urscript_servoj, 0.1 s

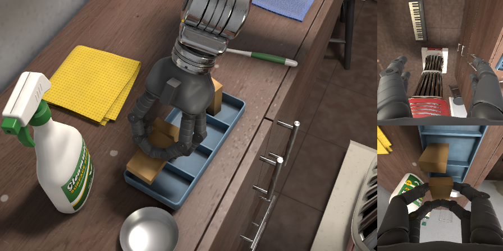R joints 94 91 -97 108 -112 61 115, 495 -568 102, 47 -17 -86, 5 99 -16, 38, tips 18 -25 146, 18 29 147, -18 5 140, -18 -4 139. L joints 114 1 -86 77 -71 99 -12, 463 -90 292, 0 0 -100, 0 -100 0, 126, tips 18 74 147, 18 -74 147, -18 -74 147, -18 74 147. Torso joints 417. Camera 776 -354 675, -49 -27 -83, -46 89 -2
servoj([1.6453, 1.5821, -1.6850, 1.8875, -1.9604, 1.0631, 2.0002]) # right
rq_move(179) # right
set_thumb([0.018, -0.025, 0.146]) # right
set_index([0.018, 0.029, 0.147]) # right
set_middle([-0.018, 0.005, 0.140]) # right
set_ring([-0.018, -0.004, 0.139]) # right
servoj([1.9917, 0.0190, -1.4964, 1.3486, -1.2401, 1.7225, -0.2029]) # left
rq_move(0) # left
set_thumb([0.018, 0.074, 0.147]) # left
set_index([0.018, -0.074, 0.147]) # left
set_middle([-0.018, -0.074, 0.147]) # left
set_ring([-0.018, 0.074, 0.147]) # left
set_torso([0.417])

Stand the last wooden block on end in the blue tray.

servoj([1.7080, 1.4920, -1.7113, 1.9250, -2.0617, 1.2627, 2.0639]) # right
rq_move(208) # right
set_thumb([0.018, 0.012, 0.128]) # right
set_index([0.018, -0.024, 0.117]) # right
set_middle([-0.018, -0.020, 0.123]) # right
set_ring([-0.018, 0.021, 0.123]) # right
servoj([1.9828, 0.0206, -1.5013, 1.3526, -1.2449, 1.7156, -0.2028]) # left
set_torso([0.422])
